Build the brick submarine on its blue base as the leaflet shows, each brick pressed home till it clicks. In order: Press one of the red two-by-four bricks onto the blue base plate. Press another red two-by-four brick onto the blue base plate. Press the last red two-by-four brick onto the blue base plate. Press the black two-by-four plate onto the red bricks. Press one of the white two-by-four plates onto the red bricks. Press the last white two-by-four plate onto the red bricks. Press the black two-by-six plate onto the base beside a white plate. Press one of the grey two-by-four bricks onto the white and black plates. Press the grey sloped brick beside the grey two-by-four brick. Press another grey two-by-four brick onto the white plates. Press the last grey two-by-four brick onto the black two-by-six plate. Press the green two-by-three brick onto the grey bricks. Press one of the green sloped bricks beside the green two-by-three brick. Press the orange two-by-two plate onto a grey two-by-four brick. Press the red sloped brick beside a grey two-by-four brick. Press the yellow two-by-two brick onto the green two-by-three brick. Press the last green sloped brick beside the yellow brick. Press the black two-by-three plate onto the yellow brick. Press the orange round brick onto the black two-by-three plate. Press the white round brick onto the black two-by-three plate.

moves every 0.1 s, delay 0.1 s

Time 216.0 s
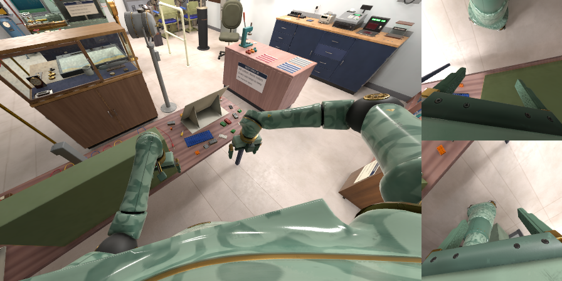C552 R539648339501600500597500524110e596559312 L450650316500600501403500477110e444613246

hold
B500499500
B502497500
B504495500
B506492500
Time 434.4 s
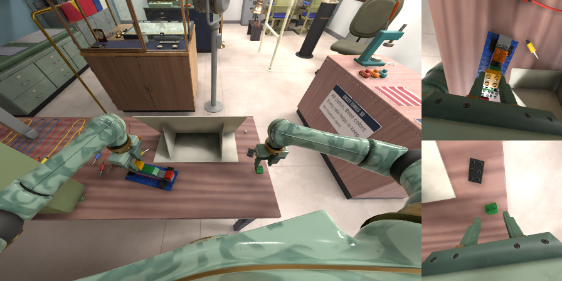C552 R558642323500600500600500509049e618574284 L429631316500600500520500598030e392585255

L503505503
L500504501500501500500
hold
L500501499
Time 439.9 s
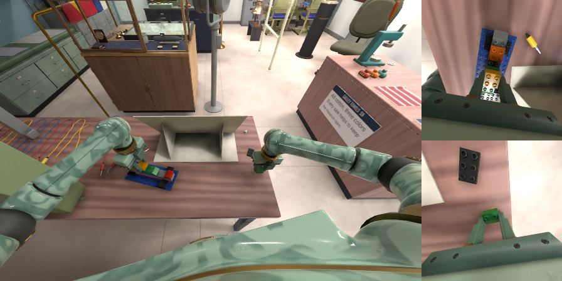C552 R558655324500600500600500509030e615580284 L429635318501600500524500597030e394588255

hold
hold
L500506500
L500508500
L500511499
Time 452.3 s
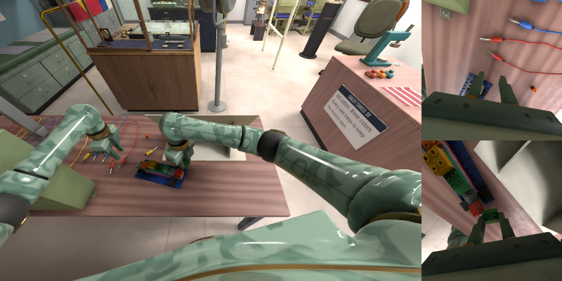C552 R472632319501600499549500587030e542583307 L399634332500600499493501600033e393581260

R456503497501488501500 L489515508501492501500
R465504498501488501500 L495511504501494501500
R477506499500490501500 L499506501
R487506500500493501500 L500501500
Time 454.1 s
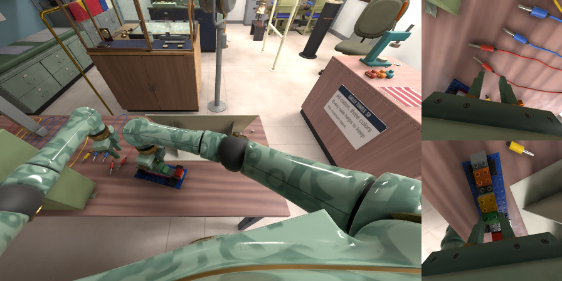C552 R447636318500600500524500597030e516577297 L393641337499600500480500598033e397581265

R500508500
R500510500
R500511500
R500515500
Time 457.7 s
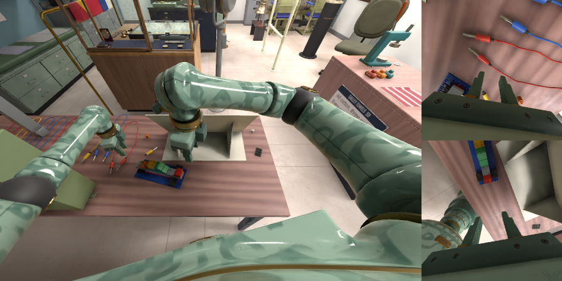C552 R488595307499600501524500597044e557559320 L397643341499600500480500598033e402580269

R508504498500500499500
hold
hold
R500500499
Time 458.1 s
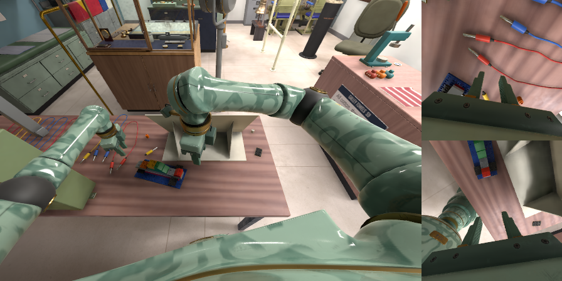C552 R492596306500600500524500597044e561559320 L397643341499600500480500598033e402580269

hold
hold
B501500499
B504501494
B509502486
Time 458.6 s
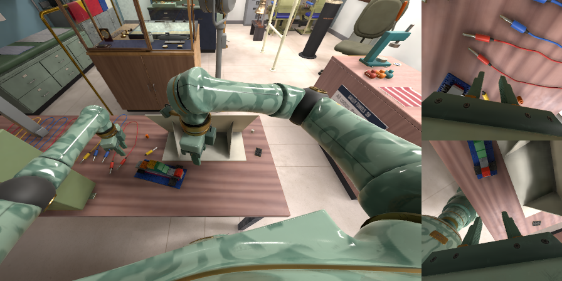C552 R492596306500600500524500597044e561559320 L397643341499600500480500598033e402580269

B514504477
B518505471
B521505468
B522505466
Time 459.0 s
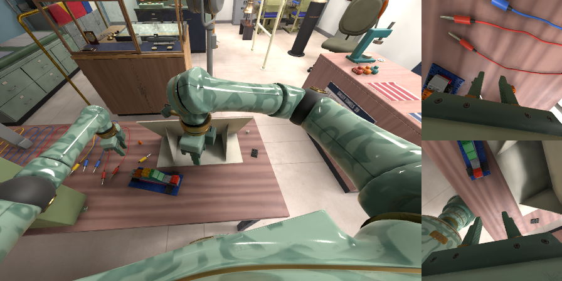C552 R492596306500600500524500597044e561559320 L397643341500600500480500598033e402580269

B521505467
B519504470
B516503476
B511502484
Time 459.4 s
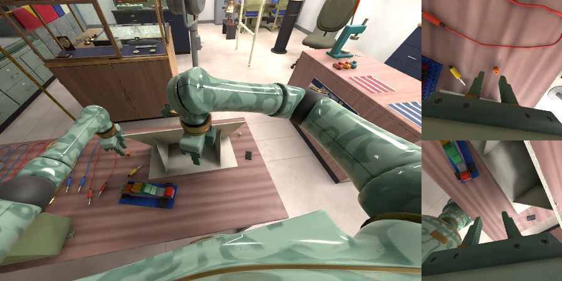C552 R492596306500600500524500597044e560559319 L397643341499600500480500598033e402580267

B505501492
hold
hold
L500499499
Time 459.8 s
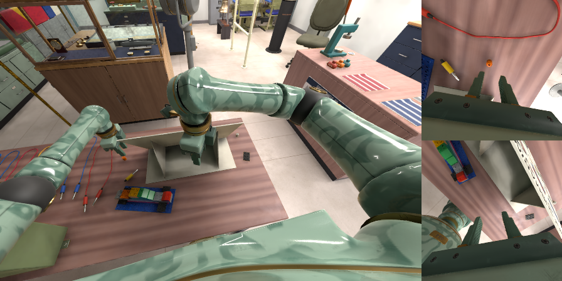C552 R492596306500600500524500597044e561559320 L397643341499600500480500598033e402580269

hold
hold
hold
L493503493
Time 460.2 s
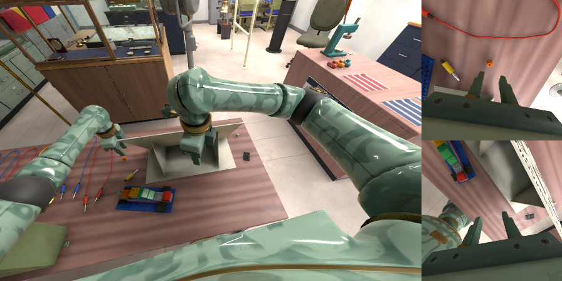C552 R492596306500600500524500597044e561559320 L397643341499600500480500598033e402580269

L486508489
L489509492
L496509497
L500514499
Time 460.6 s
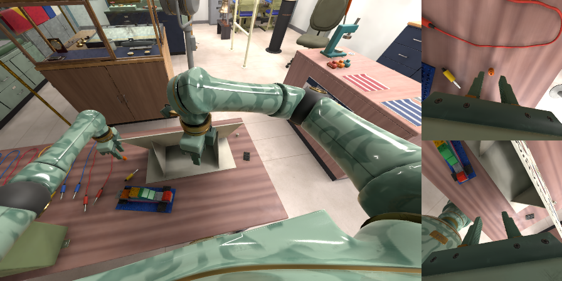C552 R492596306500600500524500597044e561559320 L393646338500600500480500598033e400581266

L501518499
L500515499
L499510500
L500504500
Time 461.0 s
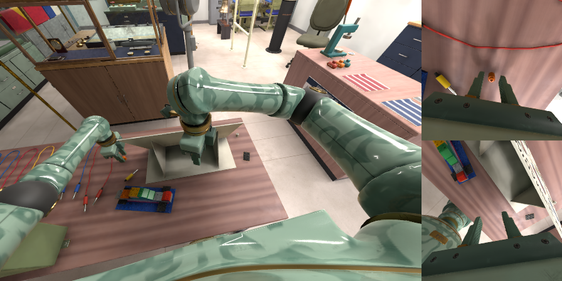C552 R492596306500600500524500597044e561559320 L393653338500600500480500598033e402583267

hold
L500499500500500500467
hold
hold
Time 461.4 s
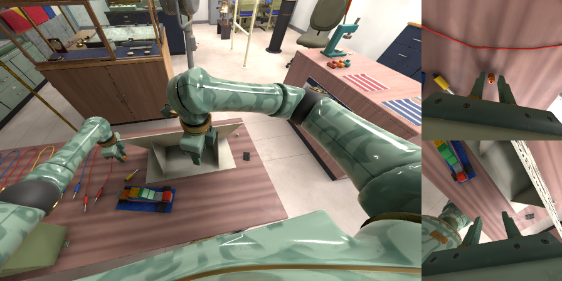C552 R492596306500600500524500597044e561559320 L393653338500600500480500598014e403582268

L501500499
hold
hold
hold
R510503501500494500500 L500495500
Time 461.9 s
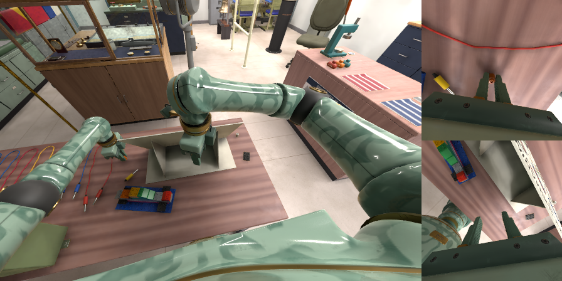C552 R492596306500600500524500597044e561559320 L393653338500600500480500598014e403583268

R521507502500488500500 L500490500
R532509502500485500500 L502485500
R540511502500485500500e539517489 L504482500
R547512503500486500500e546519483 L507481501
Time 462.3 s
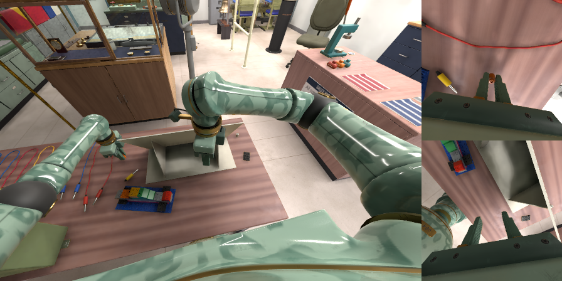C552 R501599307500600500509500600044e569563318 L394650338500600500480500598014e401582267

R550512504500486500500e550517478 L510483502
R552512505500485499500e551514474 L510489502
R552514505500485499500e549515468 L508495501
R551517505500486499500e547517462
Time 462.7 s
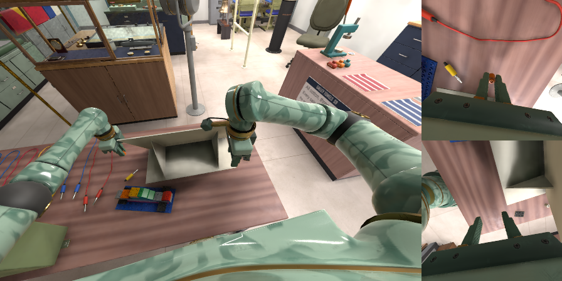C552 R521604309500600500487500599044e591571309 L397643339499600500480500598014e400581267

R548520504500486499500
R538523503501486499500
R527523502501486499500
R515518501500489500500
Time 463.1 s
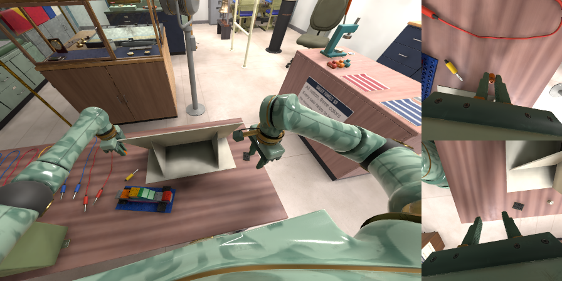C552 R542614311500600500464500593044e610580290 L398643339500600500480500598014e400582267

R507513501500492500500
R503507500
hold
hold
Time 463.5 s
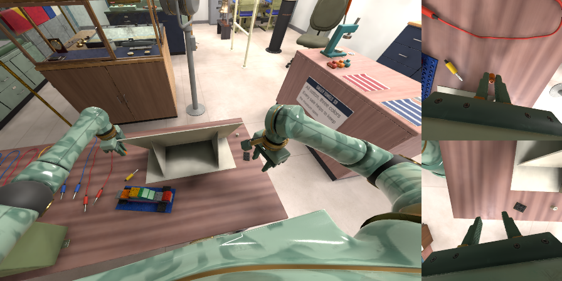C552 R546619311500600500454500589044e611582286 L398643339500600500480500598014e400582267

R500499500500499500500
hold
B497499505
B488497519
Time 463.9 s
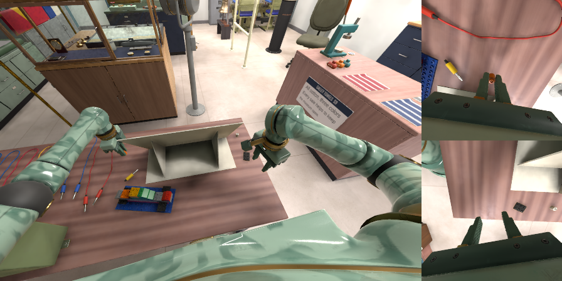C552 R546619311500600500454500589044e611582286 L398643339500600500480500598014e400582267

B477494537
R500499496 B470492549
B468492551
B472493544
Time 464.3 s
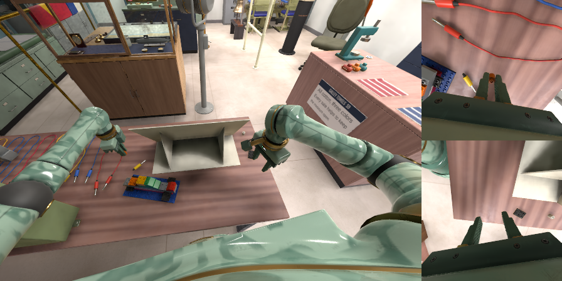C552 R546619311500600500454500589044e611582286 L398643339500600500480500598014e401581267

B482495528
hold
L501501502
hold
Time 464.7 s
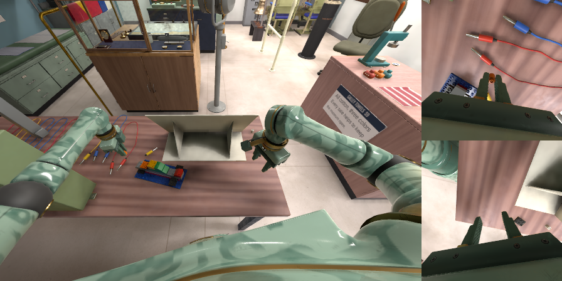C552 R546619312500600500454500589044e611582287 L398643340500600501480499598014e400582267

hold
hold
hold
hold
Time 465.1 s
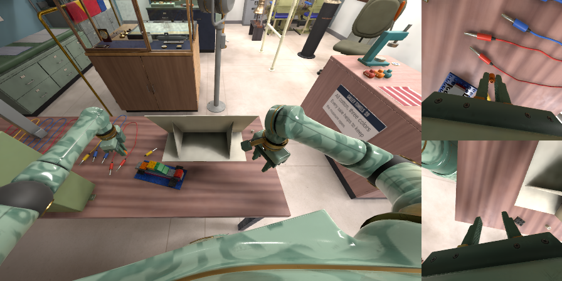C552 R546619311500600500454500589044e611582286 L398643339500600500480500598014e400582267

hold
hold
R506506498500494500500
R513513499500488500500
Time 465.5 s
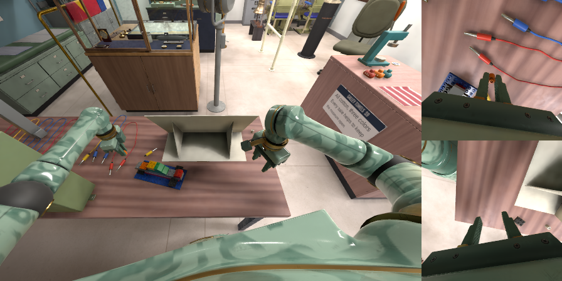C552 R546619311500600500453500588044e611583285 L398643339500600500480500598014e400582267

R520518507500486500500
R523520517500485500500
R523521527501485500500e496516484
R521521535501486500500e489518491
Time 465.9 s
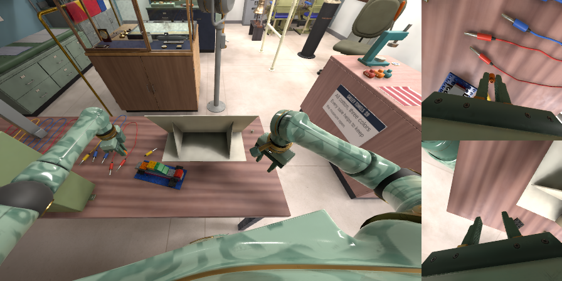C552 R554627316500600500435500576044e613588276 L398643339500600500480500598014e400582267

R517521539500486499500e483517500
R513520541501486499500e478516507
R509522542501485500500e474517510
R506523540501485500500e472514513
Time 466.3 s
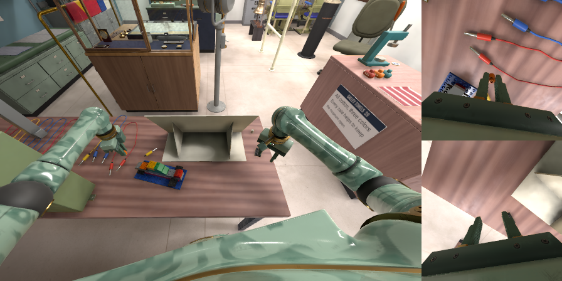C552 R561637333500600499420500560044e604595278 L398643339500600500480500598014e400582267

R503520534501486500500e475510513
R501516527502486500500
R500512518502489500500
R499507511501492500500
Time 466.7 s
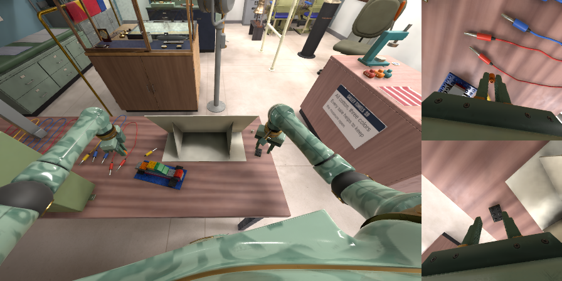C552 R563645345500600499410500544044e596598282 L398643339500600500480500598014e400582267

R498505505
R499503502
R500502500
hold
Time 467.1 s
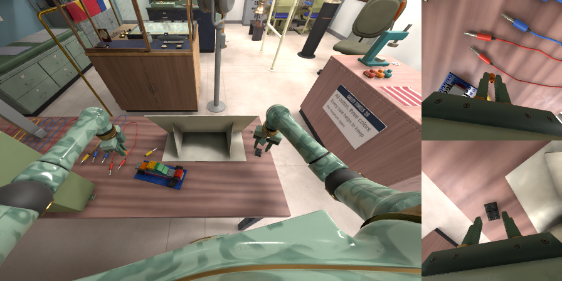C552 R563648349500600500407500537044e594598284 L398643339500600500480500598014e400582267

hold
hold
hold
R499506500501499500500
R499513500501498500500
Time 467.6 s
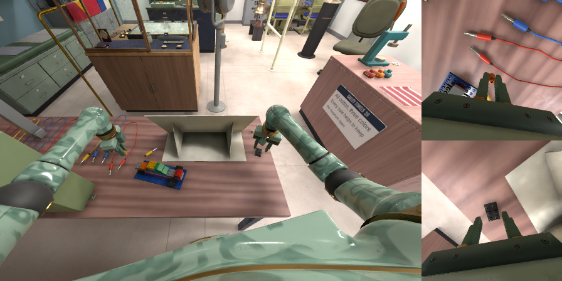C552 R562649349500600500407500537044e594599283 L398643339500600500480500598014e400582267

R499516500
R499515500
R500512499
R500508499
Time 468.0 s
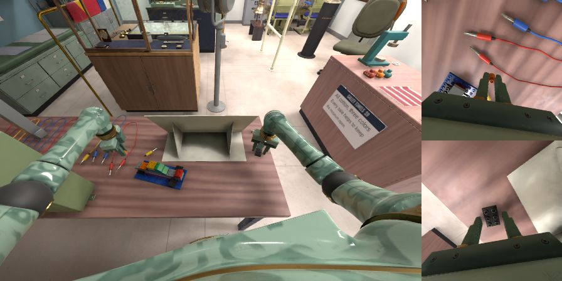C552 R562655349500600500407500536044e592600283 L398643339500600500480500598014e400582267

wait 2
R501500500500500500460
R501500500500500500460
R500499500500500500460
hold
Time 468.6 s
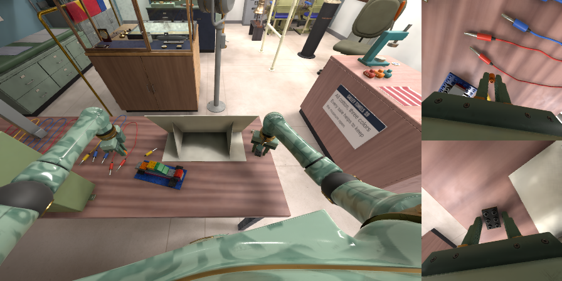C552 R562657349500600500407499536044e592600283 L398643339500600500480500598014e400582267

hold
hold
R500500499500500500469
hold
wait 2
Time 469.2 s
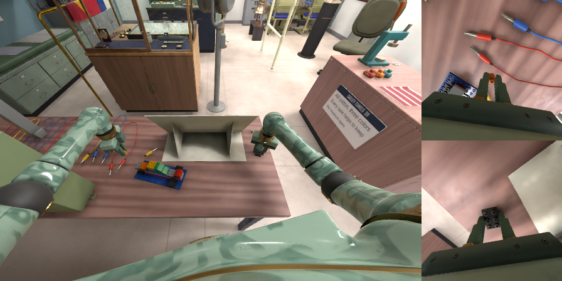C552 R562656349500600500407499536030e592600283 L398643339500600500480500598014e400582267

R500495500 L503499490
R501490499500501500500 L506498480
R501483492500506500500 L508496469
R501478483500510500500 L511494461
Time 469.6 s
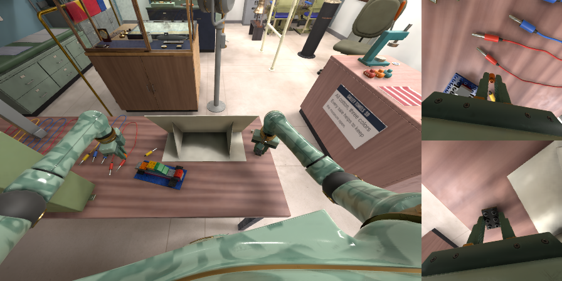C552 R562652347500600501408499539030e594600282 L400642332499600501480499598014e395585259

R500471475499512500500e516497488 L513493454
R500465470499513500500 L514493451
R498462467499513500500 L514493450
R496462465499513500500 L514492449
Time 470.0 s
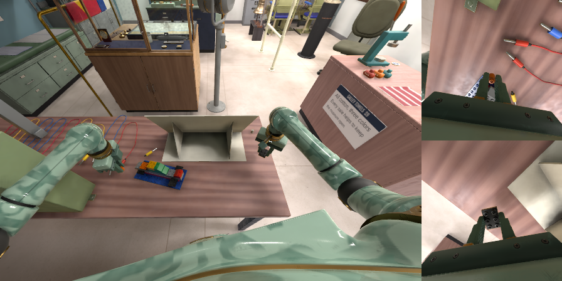C552 R562640337500600501416499554030e600598278 L406640314499600501480499598014e387587246

R493463464499513500500 L514490449
R491463464499513500500 L513490450
R488463463498513501500 L513489450
R485465463498513501500e516471511 L512488450
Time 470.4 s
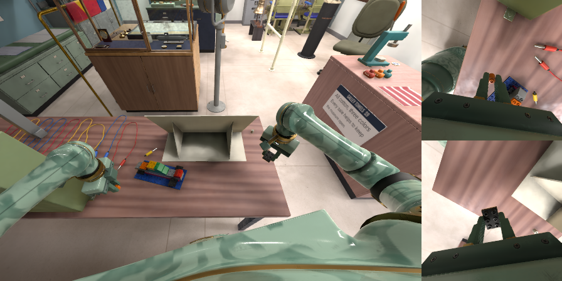C552 R559624322500600502428499569030e613587277 L412636293499600501480499598014e378583230

R480466465499513500500e508474518 L511486450
R476468469499513500500e499476525 L508486456
R469473483499513501500e485483534 L500491482
R464479499499513501500e474490539 L492497509
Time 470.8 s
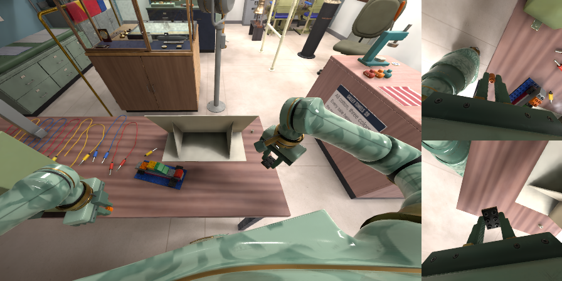C552 R548609308500600501445499583030e614574289 L415630274500600501480499598014e371573217

R471489516499513500500e473495532 L490501518
R481498524499513500500 L494502514
R491502520500511501500 L498501506
R496501513501507501500
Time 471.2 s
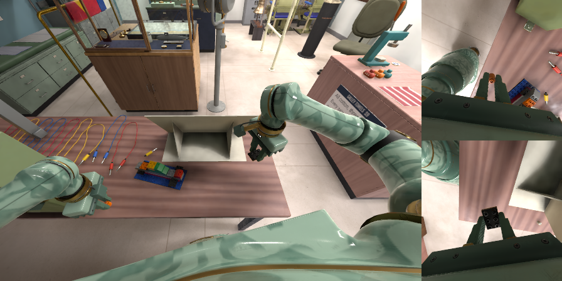C552 R539607315500600500461500592030e606573298 L413631280500600500480500598014e372574219

R498500507
R499500502500501500500
hold
hold
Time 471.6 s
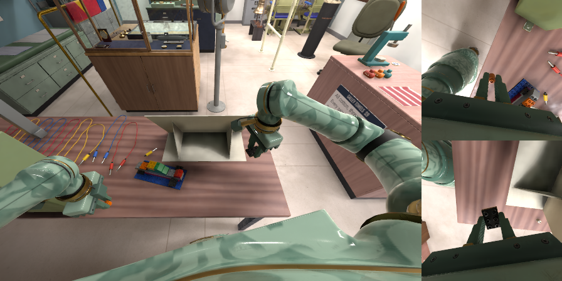C552 R538607317500600500464500593030e605573299 L412631280500600500480500598014e372574219

B500500501
B500500511
B500500528
B500500545
B500500555
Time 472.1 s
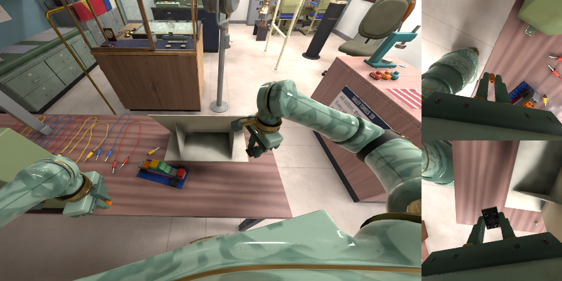C552 R538607317500600500464500593030e603574301 L412631280500600500480500598014e372574217

B500499556
B500499549
B500500535
B500500516
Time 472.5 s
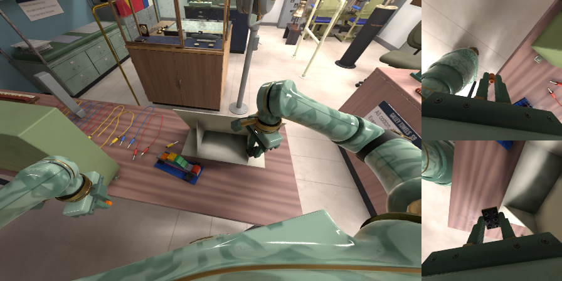C552 R538607317500600500464500593030e605573299 L413631280500600500480500598014e372574219

hold
hold
hold
hold
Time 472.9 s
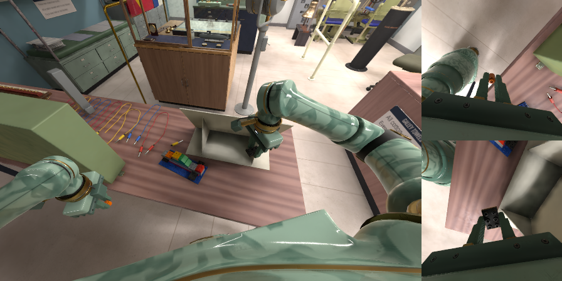C552 R538607317500600500464500593030e605573299 L412631280500600500480500598014e372574219

hold
R491503499500505500500 L499497509500502500500
R481506498500511500500 L498493519500504500500
R469508498500513500500 L497489528500504500500
